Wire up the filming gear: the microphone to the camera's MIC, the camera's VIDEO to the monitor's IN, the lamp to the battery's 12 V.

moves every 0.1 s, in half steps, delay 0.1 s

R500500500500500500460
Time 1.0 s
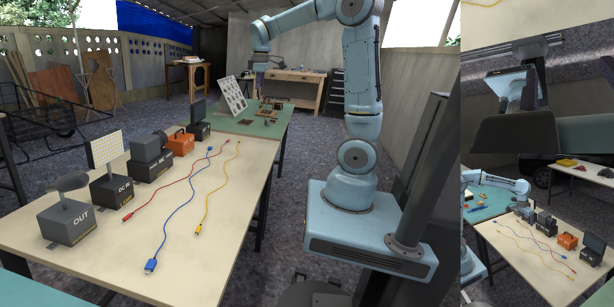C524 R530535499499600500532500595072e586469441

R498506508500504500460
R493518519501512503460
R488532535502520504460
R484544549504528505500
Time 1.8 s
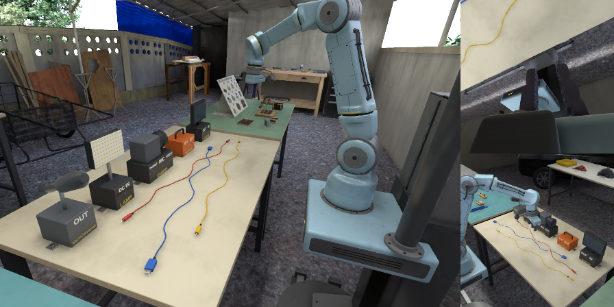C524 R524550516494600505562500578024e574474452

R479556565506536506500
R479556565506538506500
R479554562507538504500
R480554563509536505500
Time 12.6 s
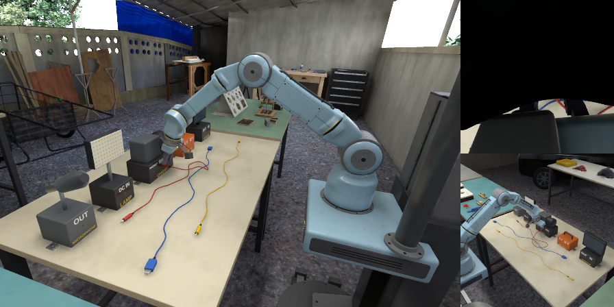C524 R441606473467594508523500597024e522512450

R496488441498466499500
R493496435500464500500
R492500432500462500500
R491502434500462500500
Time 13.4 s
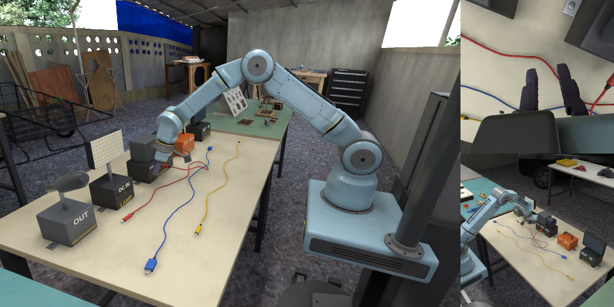C524 R439605447467594491473500596024e523512450

R491504434500464500500
R490504435500464500500
R492504436500464500500
R493504435500464500500
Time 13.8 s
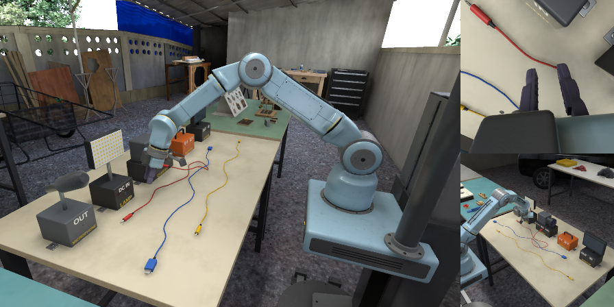C524 R436607431472594482444500583024e519516448

R493502435500464500500
R492506436498464499500
R492508436497464501500
R493508435499464502500
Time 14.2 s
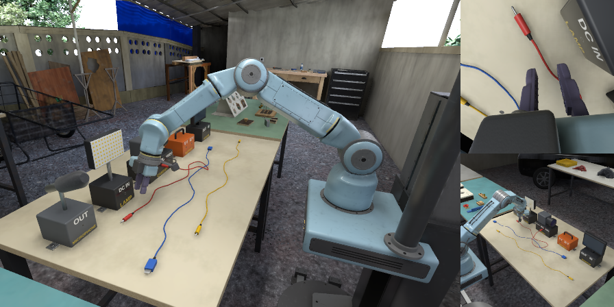C524 R435608417478594474424500565024e516521445

R494510438500464500500
R494514445500468500500
R494516459500476500500
R498512476500484500500
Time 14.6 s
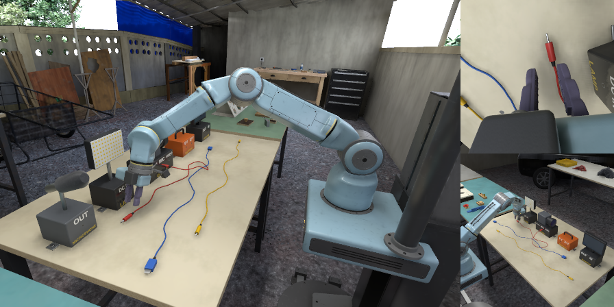C524 R434610405485594470411500545024e512527441

R499508490500492500500
R501506498
hold
R500500500
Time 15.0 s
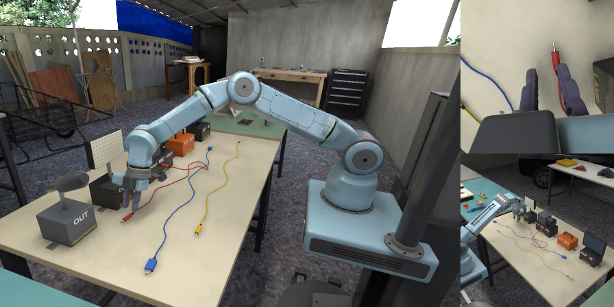C524 R434612404486594469409500542024e511529441

hold
R500502500500500500514
R499514497
R499530497
R499542497
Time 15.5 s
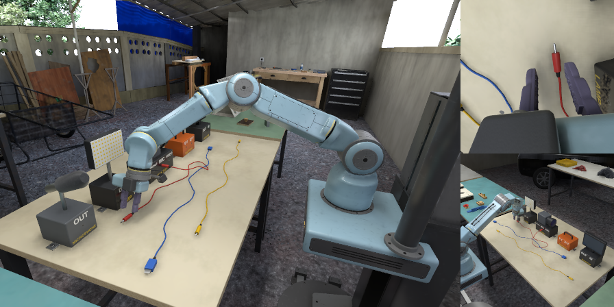C524 R433615403486594469409500542038e510531440

R500544500500502500500
R500532500
R500518500
hold
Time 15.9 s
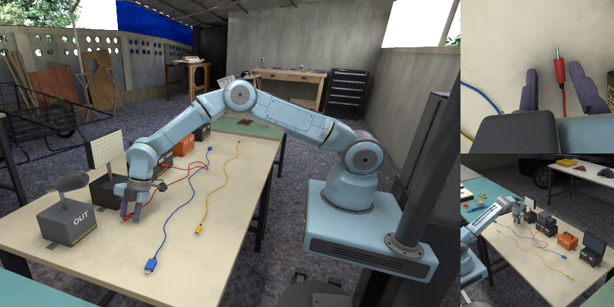C524 R433621403486594469410500543038e509535440

R498502499
hold
hold
R500502500500500500461
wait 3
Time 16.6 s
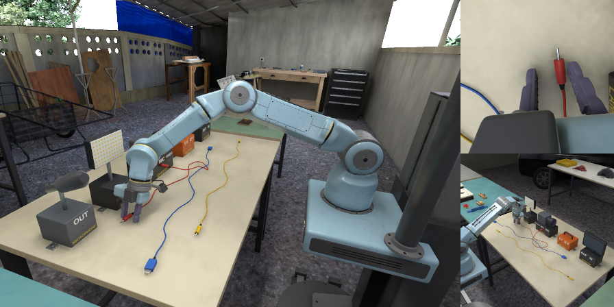C524 R433622403485594469410500543032e509535440

hold
hold
hold
hold
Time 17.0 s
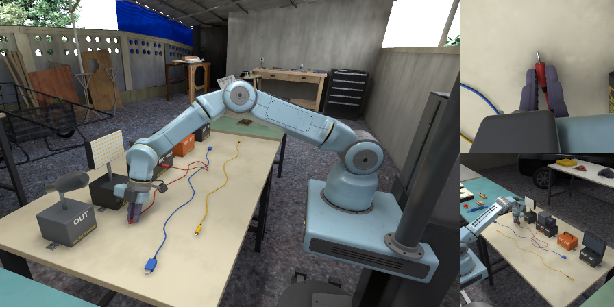C524 R433622403485594469410500543010e509535440

R500500500
R500498500
R498490499
R499476497498502499500
R499470497498510496500
R499476497495522492500
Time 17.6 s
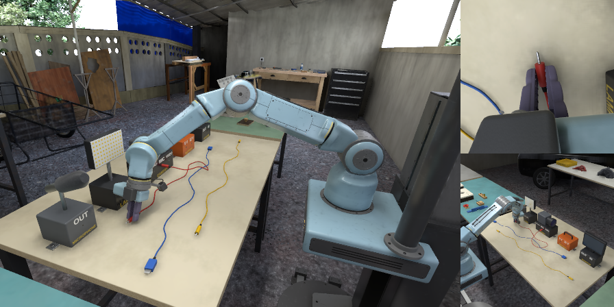C524 R433619403486594469410500543010e509534440

R498480496495530490500
R499480495493532489500
R498482492491534488500
R496484491490534489500
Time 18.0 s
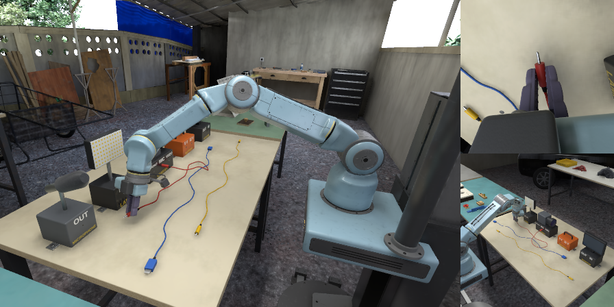C524 R433614402486594467422510562010e510530438

R496484488489534491500
R497486486489532491500
R494492482489532491500
R494496480489534491500
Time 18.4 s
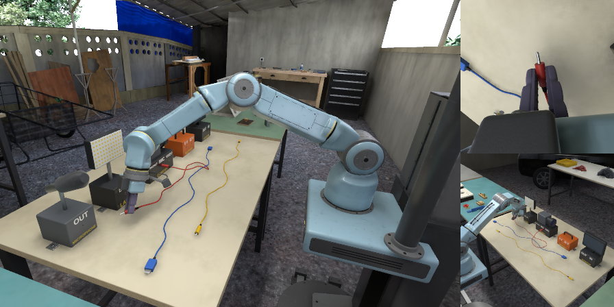C524 R432611399484592464442521578010e511529437

R494498480488534493500
R493500481487534494500
R491502480487534494500
R491504480486532496500
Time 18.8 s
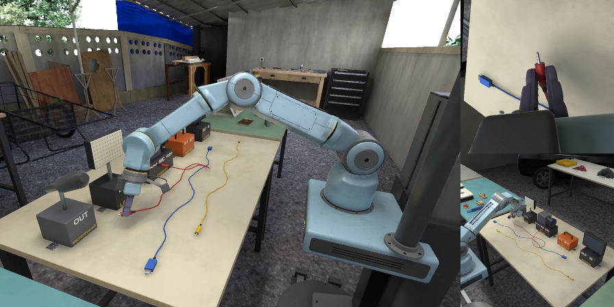C524 R431611395479589460465532588010e511528435

R491504480486532496500
R489504484485534498500
R486504484485534498500
R485506486487534499500
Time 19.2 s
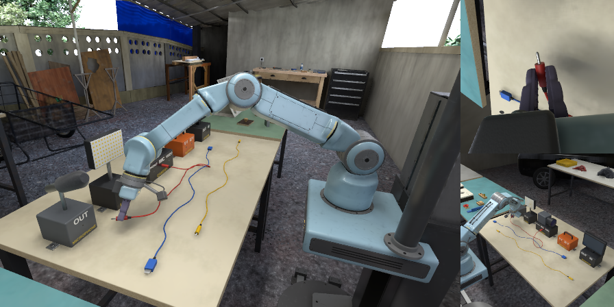C524 R429611391472586457485541590010e511528434

R484506488486534501500
R483504490486534501500
R481506493485534502500
R480506495486532503500
